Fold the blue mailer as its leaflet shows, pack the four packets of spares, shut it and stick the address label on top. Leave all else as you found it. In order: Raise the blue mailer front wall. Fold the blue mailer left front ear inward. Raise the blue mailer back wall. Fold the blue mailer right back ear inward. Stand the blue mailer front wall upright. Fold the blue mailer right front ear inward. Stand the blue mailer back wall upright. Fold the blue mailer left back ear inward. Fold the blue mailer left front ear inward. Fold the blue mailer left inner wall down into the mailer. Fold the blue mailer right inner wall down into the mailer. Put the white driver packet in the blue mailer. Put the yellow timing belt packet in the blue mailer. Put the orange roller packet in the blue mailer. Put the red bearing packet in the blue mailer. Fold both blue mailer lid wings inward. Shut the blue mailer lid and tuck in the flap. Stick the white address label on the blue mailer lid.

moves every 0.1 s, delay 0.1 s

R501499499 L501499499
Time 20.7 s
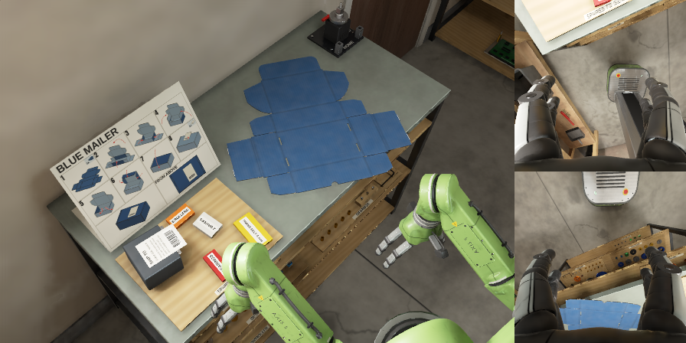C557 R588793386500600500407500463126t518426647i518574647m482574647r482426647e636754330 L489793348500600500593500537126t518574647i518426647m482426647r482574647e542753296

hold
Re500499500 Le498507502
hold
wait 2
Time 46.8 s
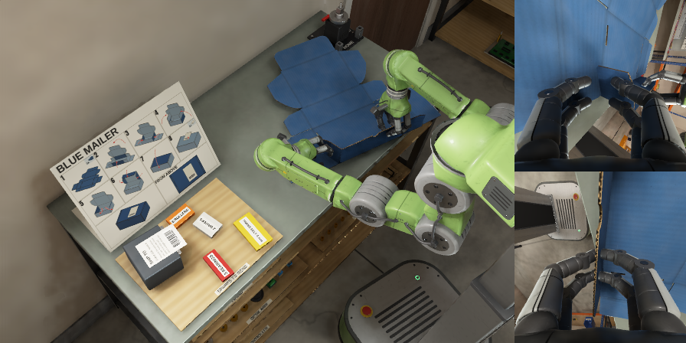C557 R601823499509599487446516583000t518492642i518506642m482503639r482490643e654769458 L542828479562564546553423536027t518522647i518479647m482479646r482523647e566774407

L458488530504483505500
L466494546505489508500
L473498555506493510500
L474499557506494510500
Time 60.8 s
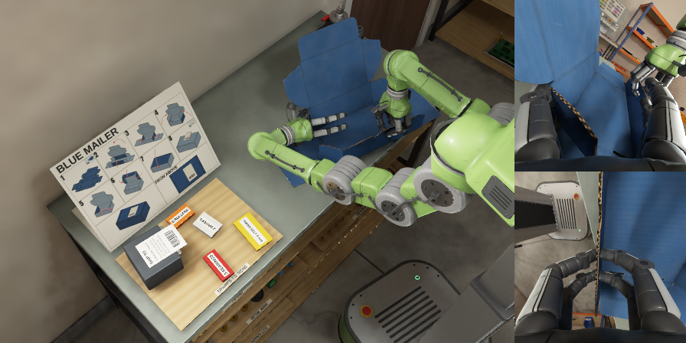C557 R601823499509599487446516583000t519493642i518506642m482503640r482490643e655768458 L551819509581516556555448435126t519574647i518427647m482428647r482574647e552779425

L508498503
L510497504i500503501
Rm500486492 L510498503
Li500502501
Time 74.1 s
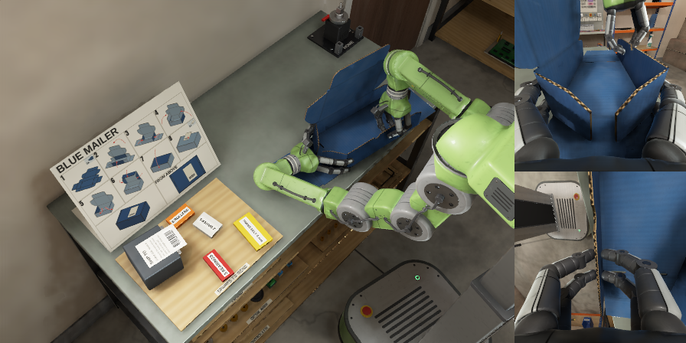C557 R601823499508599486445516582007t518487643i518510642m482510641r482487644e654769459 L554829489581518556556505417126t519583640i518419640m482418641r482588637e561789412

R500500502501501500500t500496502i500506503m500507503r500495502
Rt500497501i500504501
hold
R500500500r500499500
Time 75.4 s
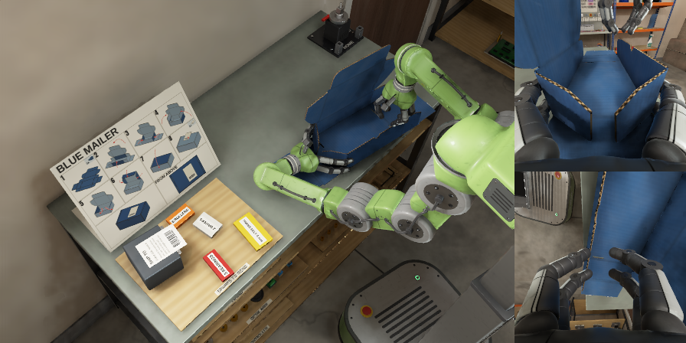C557 R598809504497599514421490560025t518479646i518521646m482521646r482479646e658773453 L554828489581517556556505417126t519583640i518419640m482418641r482588637e561789412

R493489515527464512500
R493488516528464512500
R493488516528464512500
R492489517528464511500
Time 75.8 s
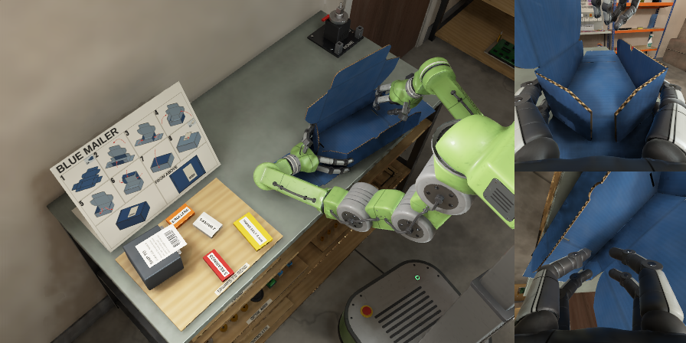C557 R594804510467585541408462505026t518479646i518521646m482521646r482479646e669788445 L554828489581517556556505417126t519583640i518419640m482418641r482588637e561789412

R489488520526467511500
R484486528518477508500
R478486534510487505500
R475492536
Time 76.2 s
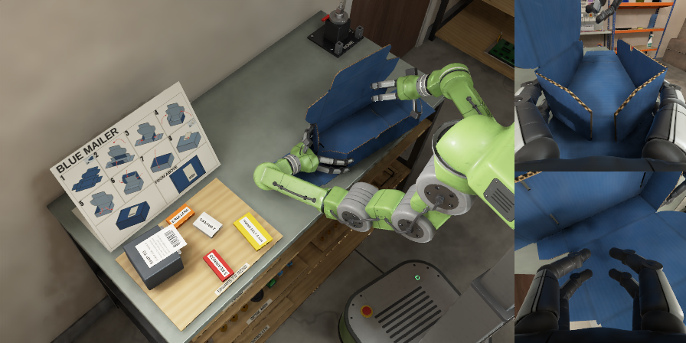C557 R588798519437564545423458452026t518479646i518521646m482521646r482479646e675794442 L554828489581518556556505417126t519583640i518419640m482418641r482588637e561789412

R475499534501499501500
R477503531
R481504527r500499501
R489503516 Li500529508r500466511
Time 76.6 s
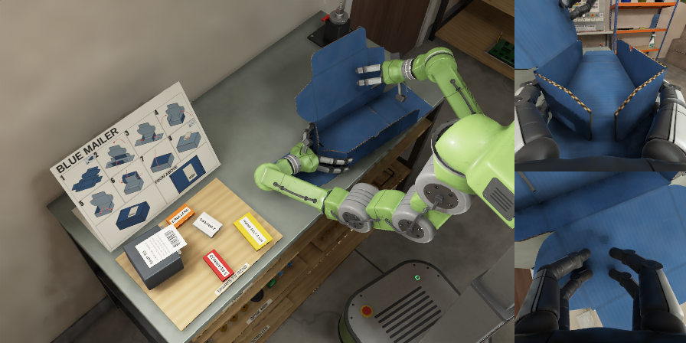C557 R578797533434561544426458447026t518479646i518521646m482521646r482480646e665792453 L554829490580517558558505418126t519582641i518419640m482418640r482587637e561790411

R501501503r500498501
R523503490r500497501
R543505482
R555507477 L503505497
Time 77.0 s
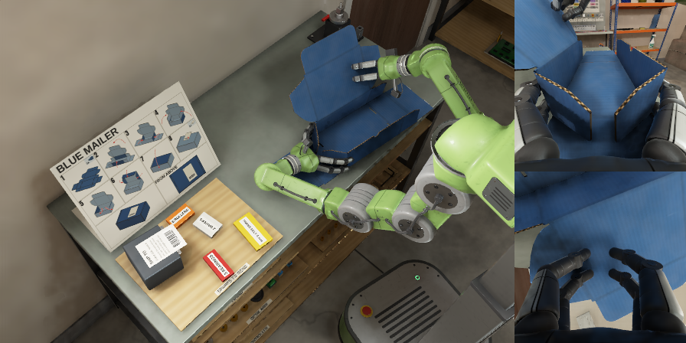C557 R579798536434561544426458448026t518479646i518521646m482521646r482481646e665792454 L554829490580517558558505418126t519583641i518419640m482418640r482588637e562790411

R558509480496501501500r500497501
R556518495486504504500r500499500
R552527513476508506500r500501500
R549534525469511508500
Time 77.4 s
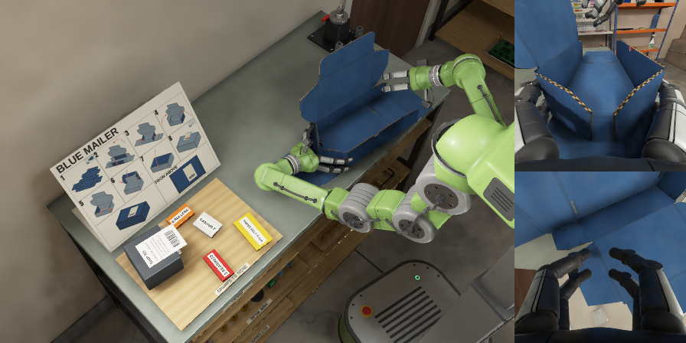C557 R602802529433562541426452453026t518479646i518521646m482521646r482478647e676794441 L554828490580517557558505418126t519581641i518419640m482418640r482587638e561789411

R547535530467512509500 Lt499483506m500534509
R544534529468511508500 Lt499481506i500527508r500465511
R538528525472509506500
R522516514483506503500
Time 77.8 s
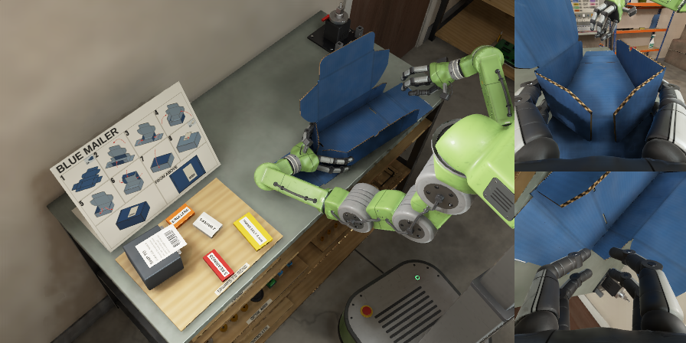C557 R621817539430568522429430491026t518479646i518521646m482521646r482479647e675792452 L554828490580517558558505418126t519582641i518419640m482418640r482587637e561789411

R508505504494503501500
R500500499
hold
hold
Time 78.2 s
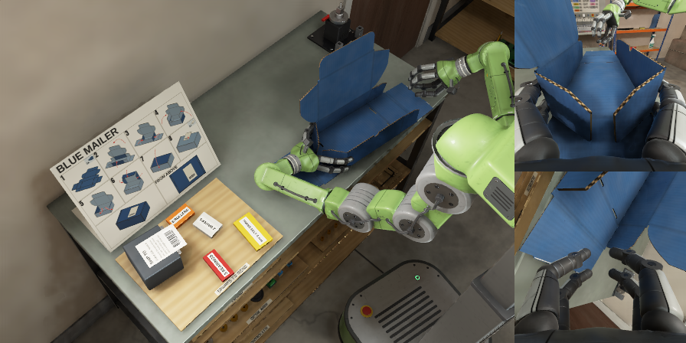C557 R627821543428568515432427506026t518479646i518521646m482521646r482479647e676791457 L554828490580517558558505418126t519581641i518419640m482418640r482587638e561789411

hold
hold
R499500499
hold
hold
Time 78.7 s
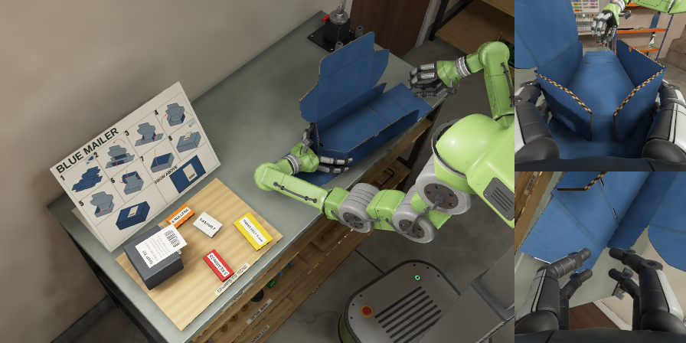C557 R627821543429568515432427506026t518479646i518521646m482521646r482479647e675791457 L554828490580517558558505418126t519581641i518419640m482418640r482587638e561789411

hold
R500500500 Lt499485506i500522508m500528509r500470511
L503507498t499487505i500518507m500525508r500474510
Lt499489504i500516506m500522508r500477509
Lt499490504i500514506m500520508r500479509
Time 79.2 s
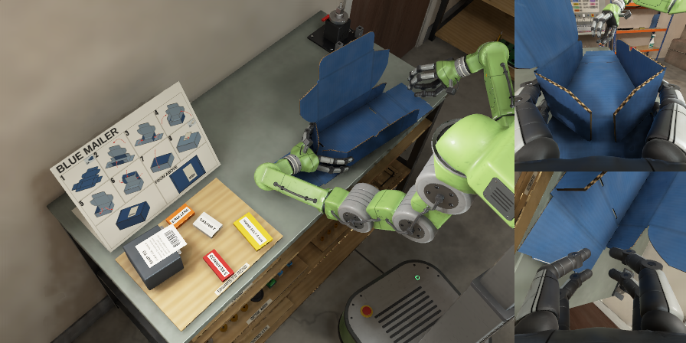C557 R626821543429568515432427506026t518479646i518521646m482521646r482479647e675791457 L554828490580517557558505418126t519582641i518418640m482417640r482587637e561789411

Lt499491504i500513505m500519507r500481508
Lt500490505i500516507m500521508r500480509
Lt500487505i500520507m500524508r500477509
Lt500485506i500523508m500527509r500474510
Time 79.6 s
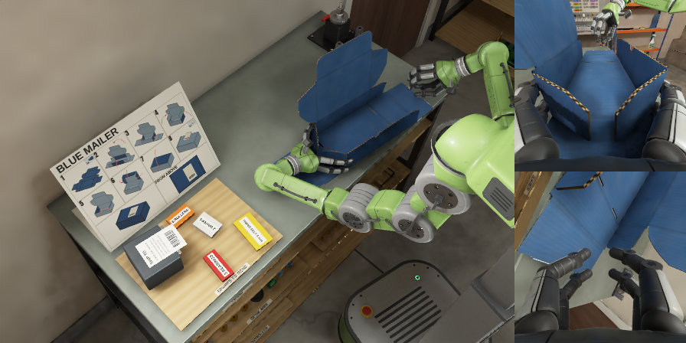C557 R626821543429568515432427506026t518479646i518521646m482521646r482479647e675791457 L554829490580517558558505418126t519583640i518416639m482416640r482588637e562790411

L500499499m500526509
L500500499i500521508
hold
L501503499
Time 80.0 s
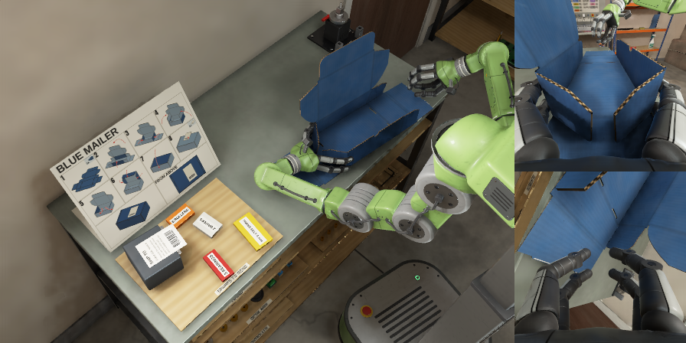C557 R626821543429568516432427506026t518479646i518521646m482521646r482479647e675791457 L554828490580517558558505418126t519582641i518419640m482418641r482588637e562789411

R499500501 Lt499488504i500516506m500521507r500478509
R491505512499501499500 Lt500495502i500507503m500509504r500491505
R482510527498503498500 Lt500500501i500501500m500501500r500499500
R472513538497505498500 Lt500500501m500501500r500499500
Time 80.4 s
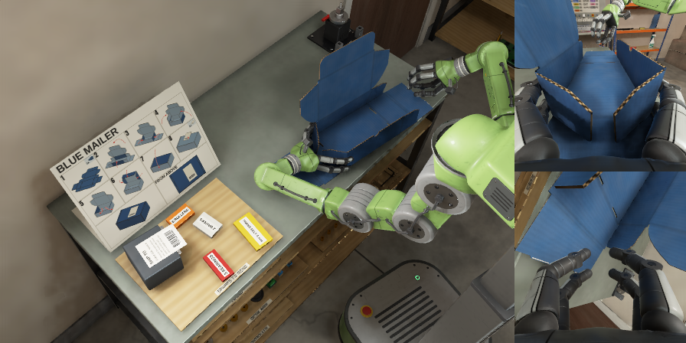C557 R625822545429569516431428506026t518479646i518521646m482521646r482479647e675791459 L554828490580517558558505418126t519582641i518419640m482417640r482588637e562789411

R466513541497507499500 Lt500499501i500502501m500502501r500499501
R461510537499506499500
R458506528 Lt500496502
R458503508501496500500 Lt500495502i500505503r500497502
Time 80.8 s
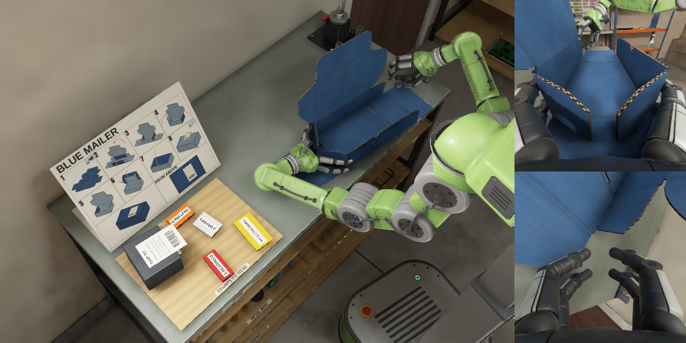C557 R612827561432571517431429514026t518479646i518521646m482521646r482479647e670788474 L554829490580517557557505418126t519586639i518416638m482415639r482590636e562790411

R460501487501489500500 Lt500494502i500506503m500504502
R477500471501487500500 Lt500494502i500507504m500505503r500496502
R499500463501488499500 Lt500494502i500508504
R514501459500489500500 Lt499500500i500498499m500501500
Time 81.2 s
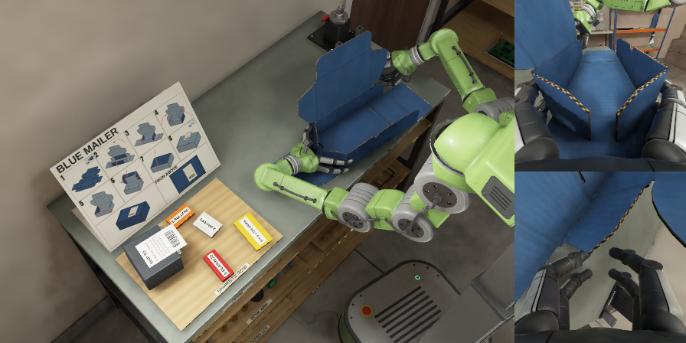C557 R597828559430571510429430505026t518479646i518521646m482521646r482479647e664786479 L554829490580517557557505418126t519584639i518415638m482415639r482589637e562790411

R517501458500489500500 Lt499497502i500501502m500505503r500492505
R513502459500487500500 Lt499493504i500506503m500509504r500486507
R505502460500485500500 Lt500491505i500510505m500511505r500485508
R494502466500483499500 Lt500494503i500507503m500508503r500488505
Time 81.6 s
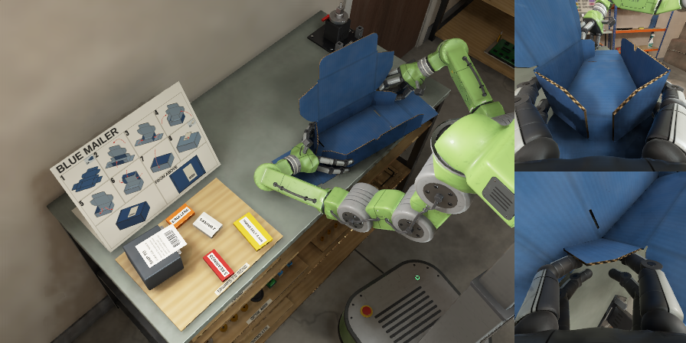C557 R602829542430571500429430493024t518479646i518520646m482521646r482479647e668789468 L554829489580517557557505418126t518585639i518414639m482416640r482589637e561789411

R485503472500481499500 Lt500495503i500502501m500503502r500489506
R484502482500486499500i500509503m500501501 Lm500505502r500490505
R491502490i500516505 Lt500492504i500507503m500509504r500488506
R508501502500498499500i500518505 Lt500491505i500510505m500512506r500487507
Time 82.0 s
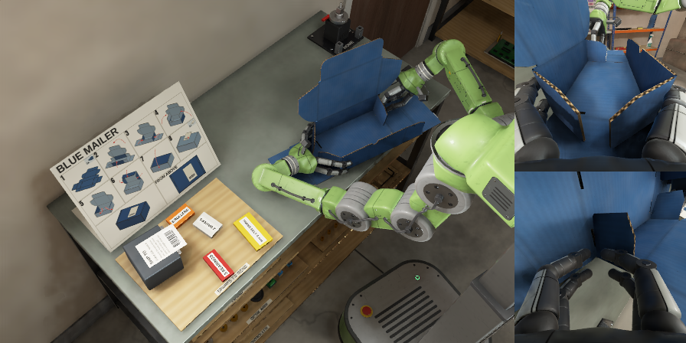C557 R599829532432572484432430478014t518479646i518510643m482520646r482479647e667788469 L553829489581517556556505417126t518587638i518413638m482414639r482589637e560789412

R526500510500498500500i500519504
R543500512498492501500i500517503 Lt500491505i500512506m500514506r500485507
R556501507495485502500 Lt500495503i500510505m500511505r500490505
R561501501492479503500 Li500503502m500501501r500499501
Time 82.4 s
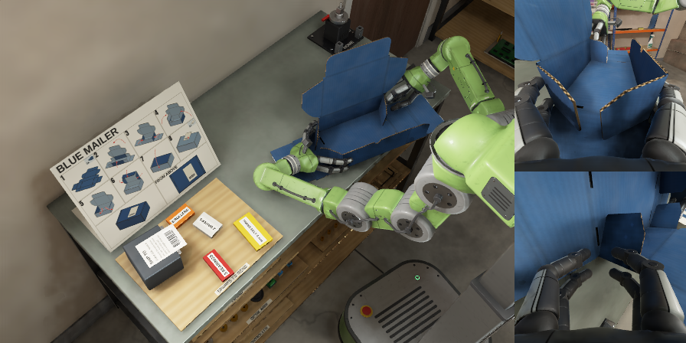C557 R608830534433571479433430476030t518479646i518526648m482522647r482479647e668787473 L554829490580517557557505418126t518581642i518417640m482422643r482580641e561789411

R562501496491478503500i500501500 Lt500490505i500507505m500506504r500492505
R556499481494483502500i500493499 Lt500494504i500502502m500501502r500497503
R546497463497491501500i500491499 Lt500502500i500498500m500494498r500503500
R524496451499496500500i500490498 Lt500512494i500489495m500486493r500513494
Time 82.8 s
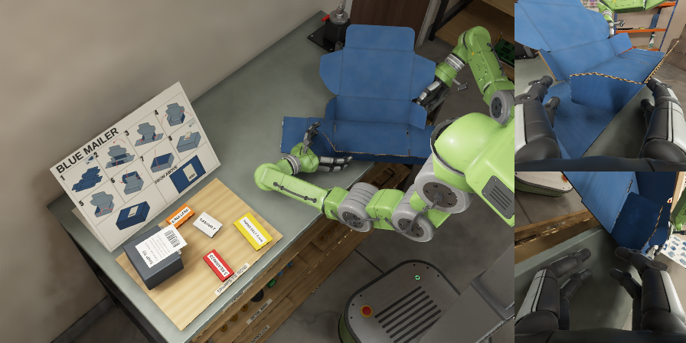C557 R632830531439565454445424466034t518479646i518529648m482521647r482479647e674779483 L554829490580517557557505418126t518573646i518425645m482428647r482573646e562790411

R502496453i500493498 Lt500513493i500488494m500486492r500513493
R480498467i500495499 Lt500510493i500492495
R467501485i500497499m500500499 Lt501507495i500496497r500504497
R461502505i500499500
